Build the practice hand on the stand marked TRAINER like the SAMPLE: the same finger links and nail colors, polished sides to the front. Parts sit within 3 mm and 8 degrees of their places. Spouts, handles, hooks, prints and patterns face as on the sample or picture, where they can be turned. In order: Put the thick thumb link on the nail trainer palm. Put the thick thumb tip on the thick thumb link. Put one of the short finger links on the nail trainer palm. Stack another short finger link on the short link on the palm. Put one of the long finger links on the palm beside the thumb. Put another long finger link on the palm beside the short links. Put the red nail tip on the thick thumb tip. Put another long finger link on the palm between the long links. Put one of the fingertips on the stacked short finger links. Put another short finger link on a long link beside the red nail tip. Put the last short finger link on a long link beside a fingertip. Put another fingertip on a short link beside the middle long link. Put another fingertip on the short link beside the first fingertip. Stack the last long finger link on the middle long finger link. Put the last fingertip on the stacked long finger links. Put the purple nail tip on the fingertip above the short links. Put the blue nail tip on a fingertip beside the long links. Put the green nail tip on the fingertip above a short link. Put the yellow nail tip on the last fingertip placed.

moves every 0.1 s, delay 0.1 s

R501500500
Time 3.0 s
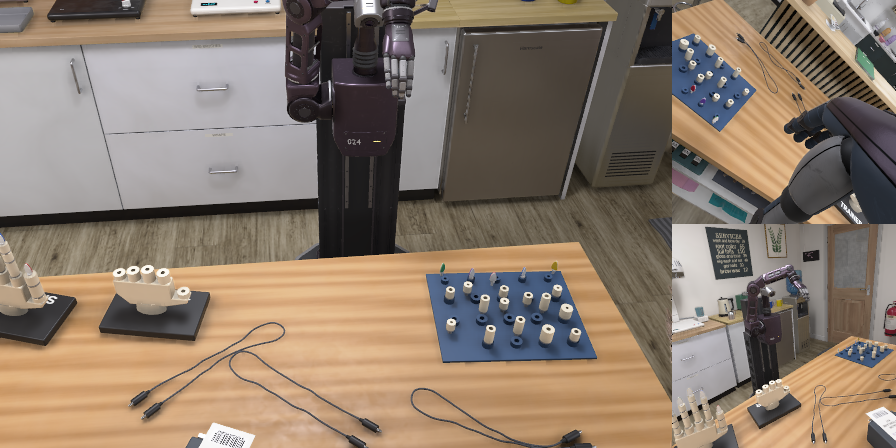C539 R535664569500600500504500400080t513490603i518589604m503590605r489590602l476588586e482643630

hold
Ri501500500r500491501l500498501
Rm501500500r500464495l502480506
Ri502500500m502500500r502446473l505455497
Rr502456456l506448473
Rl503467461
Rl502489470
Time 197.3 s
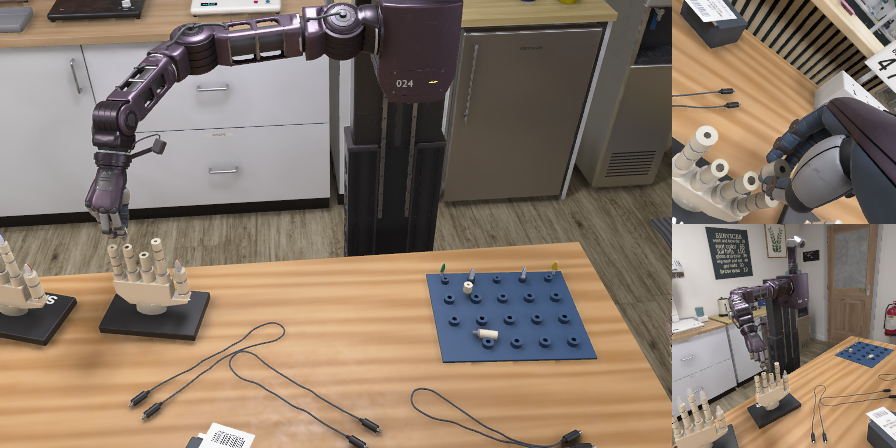C539 R401697486500600501486501401009t513527604i520548605m504550605r492536547l482535543e428646570

hold
R502503501499500501500
R502508502498500501500
R502510503498500501500
R502508502
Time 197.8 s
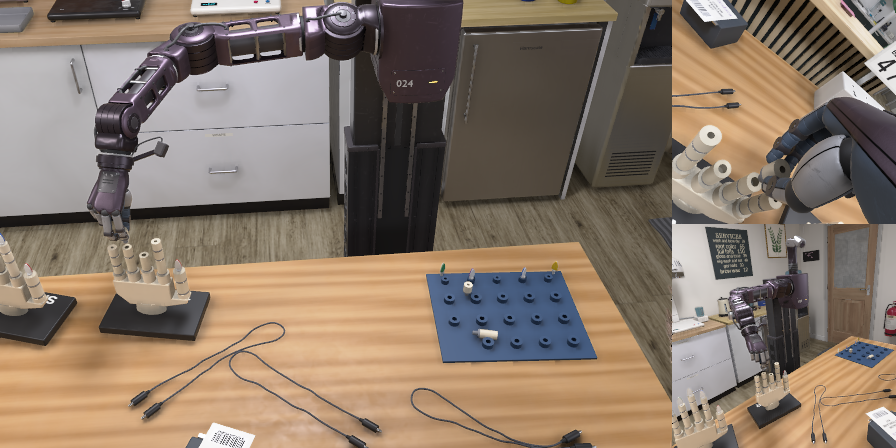C539 R401699486499600499486499401009t513527604i520548605m504550605r492536547l482535543e428646571

R502506501
R501505500
R501504500
R501504500
hold
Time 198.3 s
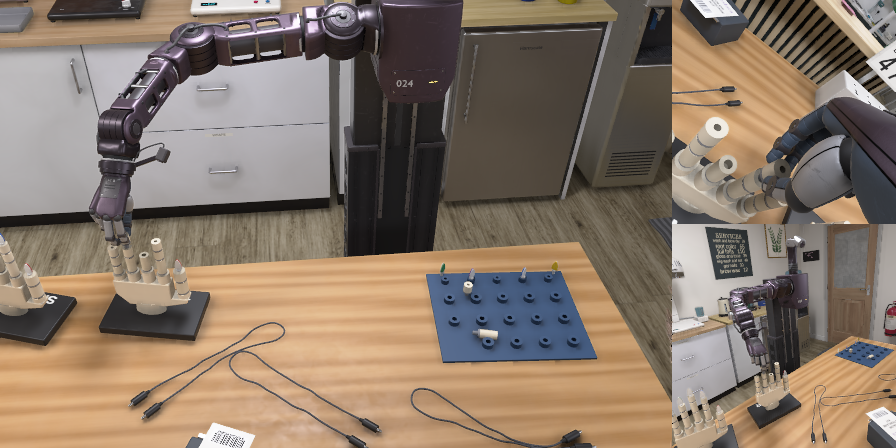C539 R401701486499600499486498401009t513527604i520548605m504550604r492536547l482535543e428647571

hold
hold
R502505500
R502508500
R502510500
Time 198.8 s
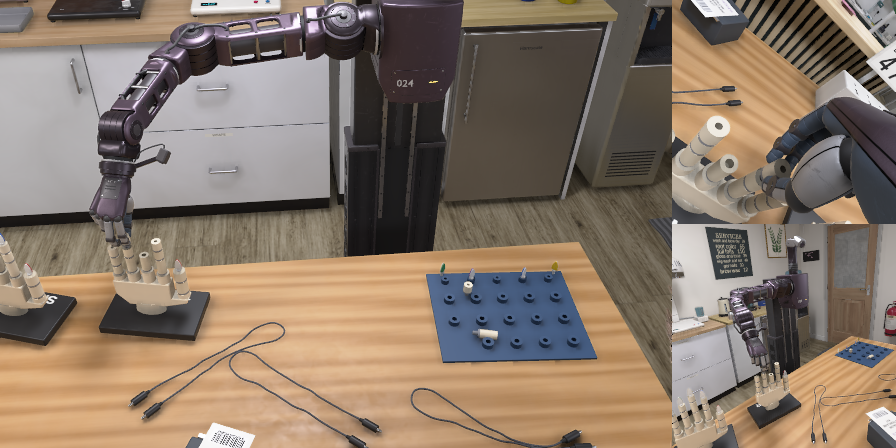C539 R401702486499600498486498401009t513527604i520548605m504550604r492536547l482535543e428647571

R502511500
R501512500
R501512500
hold
hold
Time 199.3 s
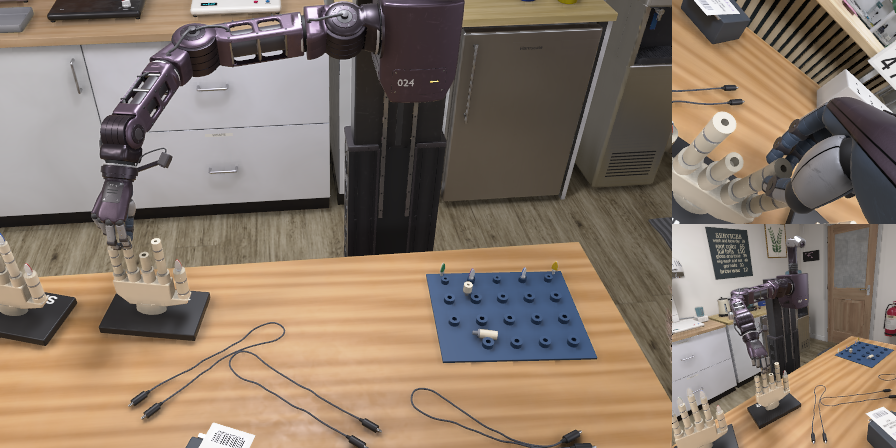C539 R401704486499600498486498401009t513528604i520548604m504550604r492536547l482535543e428647570

hold
hold
hold
R501504500t501507498i499496499m500497499
R501501500t500499500i500500501m500499500
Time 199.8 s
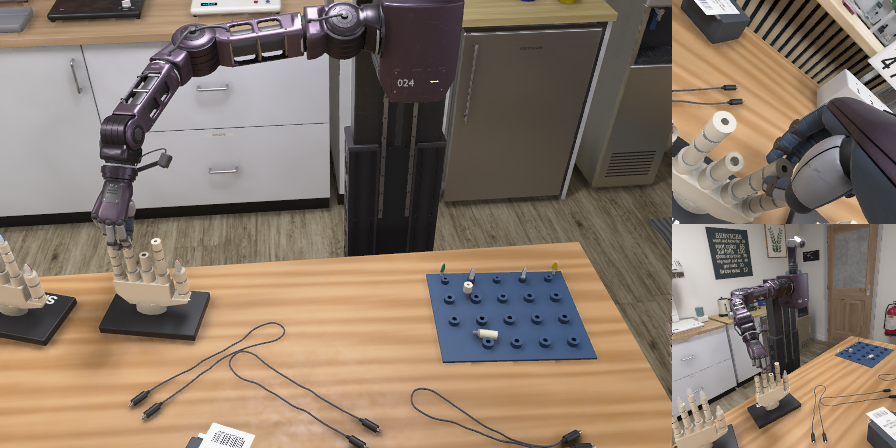C539 R401704486499600498486498401009t513528603i520548604m504550604r492536547l482535543e428647570

R501500500t500498500i500502500m500502500
R501499500t500496500i500504499m500504500
R502495501t500490500i501513499m500511500r500500501l500500501
R502489501t500488501i501515500m500512501r500497503l500499504
R502483500t500493501i500511501m501508501r500498505
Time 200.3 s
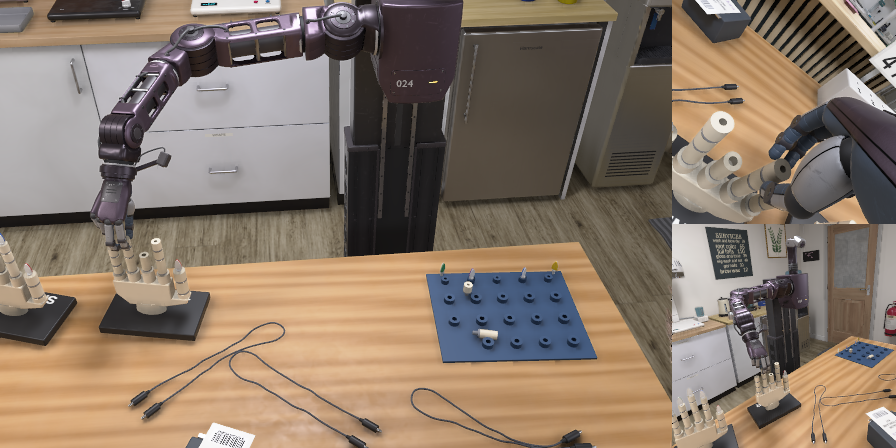C539 R401703486499600499486499401024t512520604i521557604m504557604r492536547l482535543e428647571

R502481500i499503501r500499503l500499502
R501484500r500500502l501498503
R501488500r500500502
R501493500l501499502
Rr500500502l500500501
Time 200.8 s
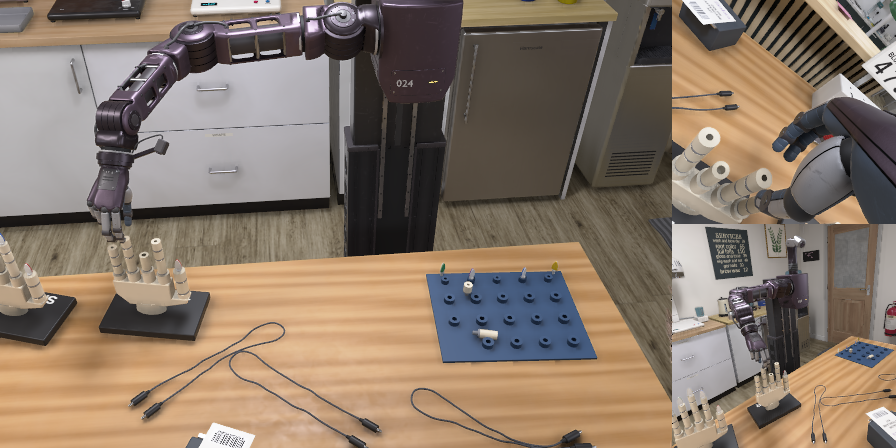C539 R401697486499600499486499401035t512516605i520563605m505563605r492534552l482532548e428646571

Rr500500502
hold
Rr500500502l500501501
Rt500499500i500502500
Rt500494501i499508501m499493497
Rt500485501i496517501m499481483
Rt500478499i496520499m500475467
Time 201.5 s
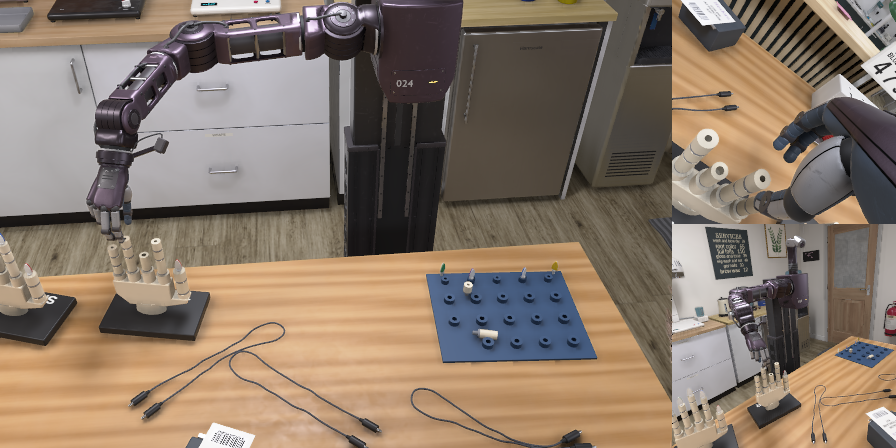C539 R401696486499600499486499401038t512512605i519568606m505559603r492534556l482533550e428646572

Rt500480498i495518497m501482463
Ri496510497m501493476
hold
Rm500500496
Rm500500498
hold
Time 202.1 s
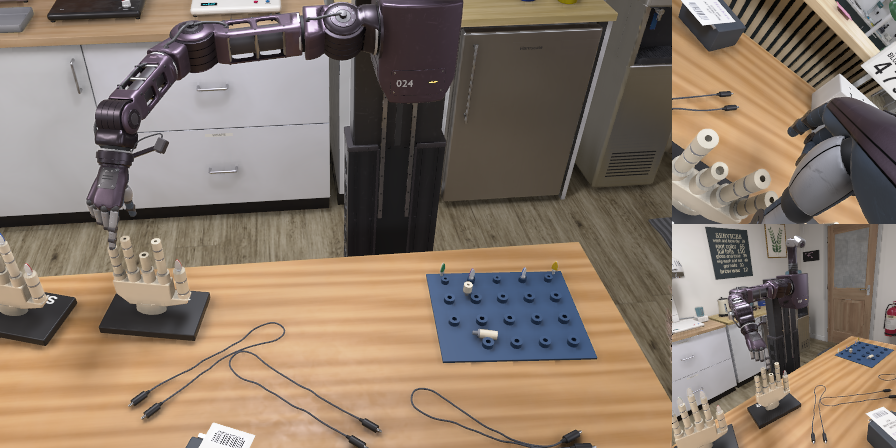C539 R401696486499600499486499401060t512490603i513589604m505537563r492534556l482533550e428646572

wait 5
R501493501t500505501i499495501
R501486501t500509501i499489502
R502479500
R502477500t500506500i500493501
R502480500t500505500i500495500
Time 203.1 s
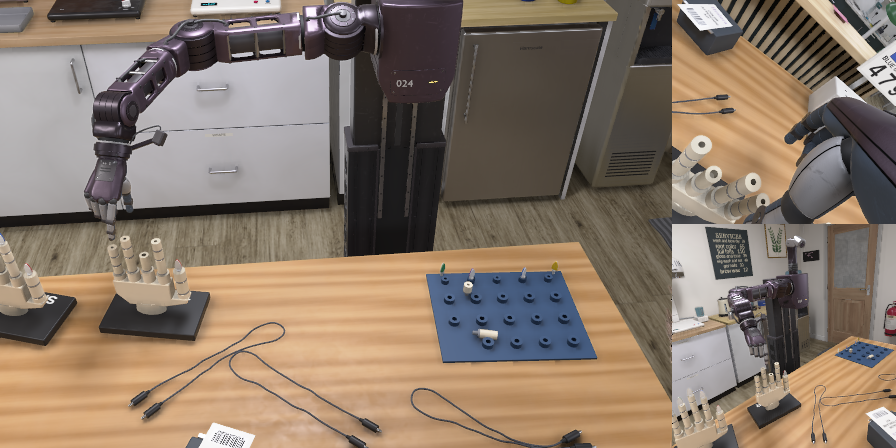C539 R401691486499600499486499401047t512498604i512579605m505537563r492534556l482533550e428645572

R501485500t500505500
R501492500t500506500i500496500
Rt500505500i500496500
Rt500504500i500496500
R502499501t500504500i500496500
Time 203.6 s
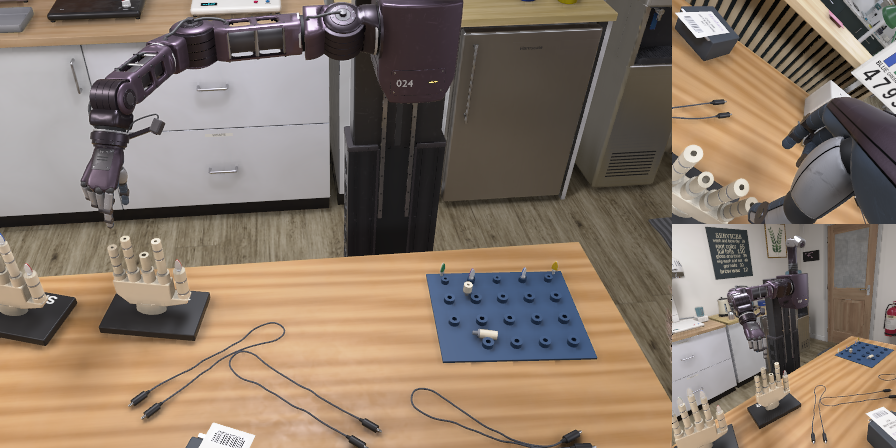C539 R401686486499600499486499401036t512506604i512572605m505537563r492534556l482533550e428644572

Rt500504500i500496500
Rt500504500i500495500
Rt500504500i500495500
Rt500504500i500495500
Rt500504500i500495500
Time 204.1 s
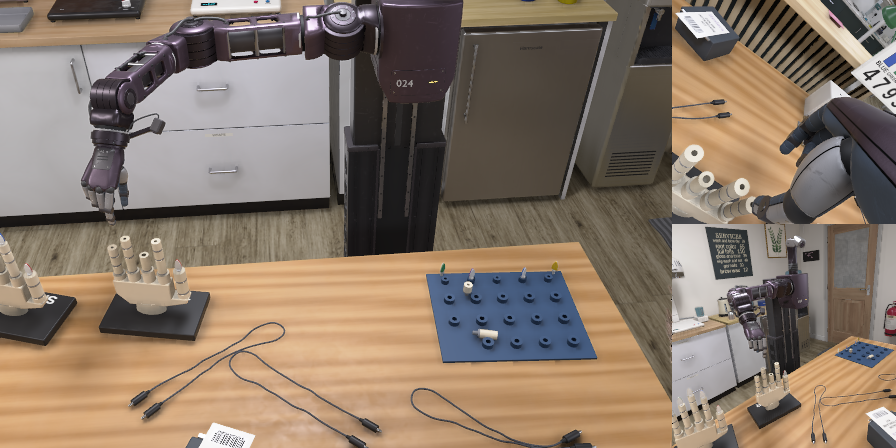C539 R401686486499600499486499401027t512511604i512566605m505536563r492534556l482533550e428644572

Rt500504500i500494500 B500503502
Rt500504500i500494500 B499513508
Rt500504500i500494500 B497527518
Rt500504500i500494500 B495542528
Rt500504500i500494500 B494554536
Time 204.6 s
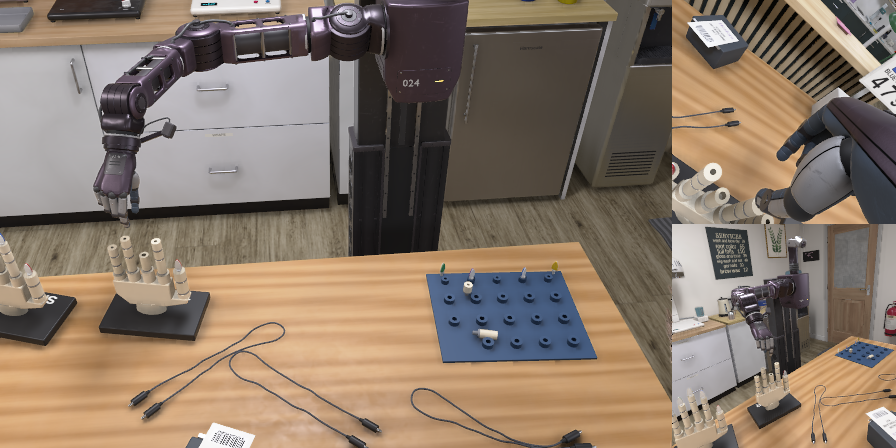C539 R411687483499600499489499401017t512517604i512557606m505536562r492534556l482533550e433644571

Rt500504500i501494500 B493561540
Rt500504500i501494500 B492562541
Rt500505500i501494500 B492558538
Rt500505500 B494551534
Rt500505500 B496539526
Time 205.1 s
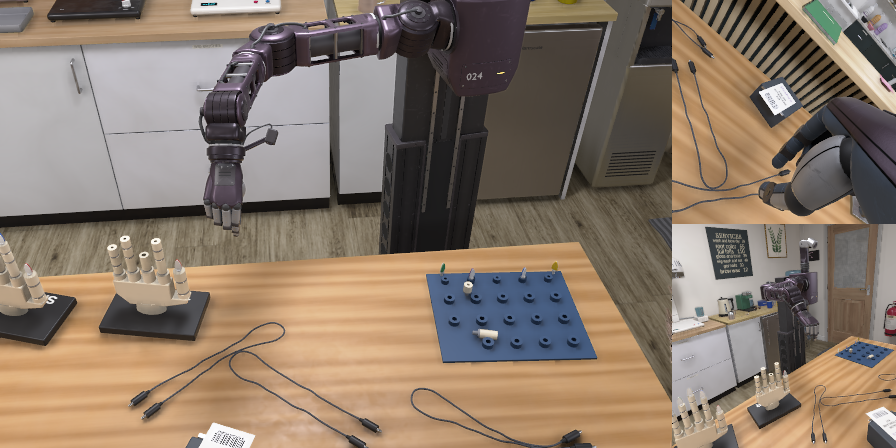C539 R460686474499600499503499400007t513523605i513549606m505536562r492534556l482533550e468644563

Rt500505500 B497524517
Rt500505500 B499511508
Rt500505500 B501511507
R497501499500500500500t500504499i500495499r500500499 B503523514
Rt500501500i500499500r499500500 B504539525
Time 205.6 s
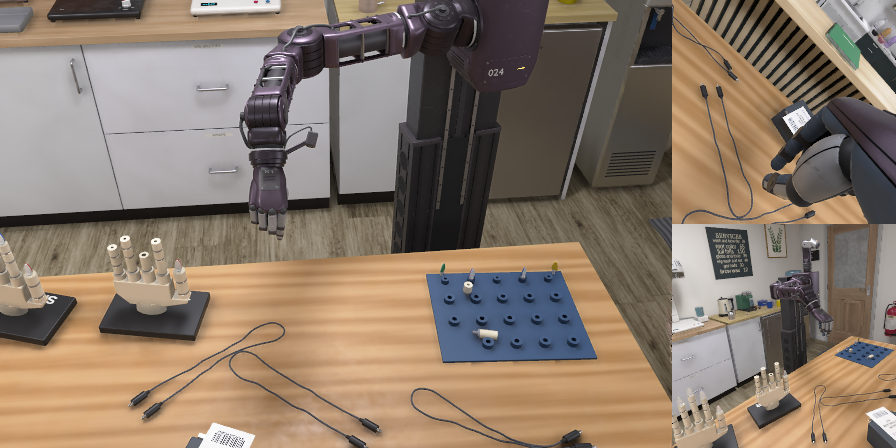C539 R476687472500600499508499400000t513530605i514547606m505536562r492534556l482533550e483644561

Rt500501500i500501500 B505552534
Ri500502500 B505560540
B505563541
B505560540
Rr501500500 B505554535
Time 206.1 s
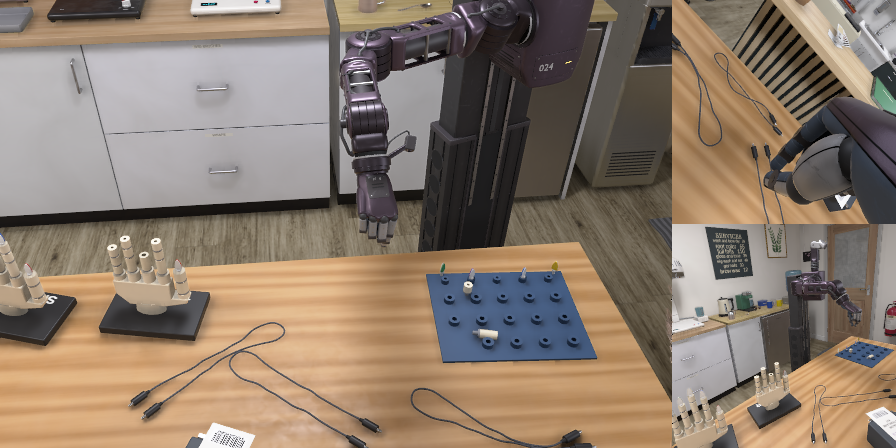C539 R525686466499600498521499402000t513532604i514546605m505536563r491534556l482533550e516644556

R498501501 B504543529
B502529519
B501513509
hold
hold
